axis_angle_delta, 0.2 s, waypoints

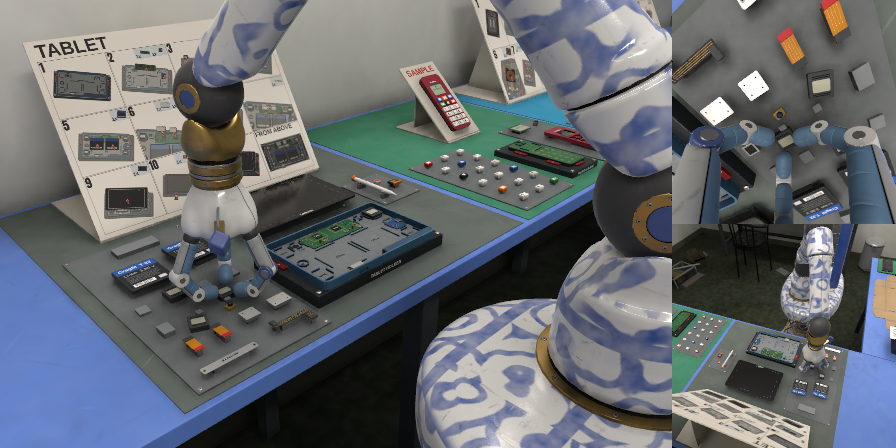R 481 157 3, 0 1 -100, 89 45 1, 23, tips 0 -20 132, 17 9 132, -17 10 132. Base. Camera -84 497 419, 65 -61 -45, -68 -73 -1

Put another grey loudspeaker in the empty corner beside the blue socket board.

position: 0.0 0.0 -0.1; gripper: 0.8; thumb: 0.0 0.3 -0.1; index: -0.4 -0.3 -0.2; middle: 0.4 -0.2 -0.2
base: 0.0 0.0 0.0
